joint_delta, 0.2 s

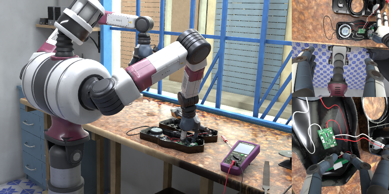R joints 126 24 23 106 -79 -24 70, 557 -209 1006, 29 11 -95, 95 -12 28, 12, tips 0 -16 145, 23 103 129, 0 14 146, -23 103 129. L joints 136 11 66 87 136 83 -27, 460 8 1289, 0 0 -100, 0 -100 0, 126, tips 0 76 145, 23 -74 147, 0 -74 147, -23 -74 147. Torso joints 316. Camera -713 -1167 1591, 69 68 -23, 71 -71 2

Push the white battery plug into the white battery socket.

R501500499501500501501498t500502500m500498500
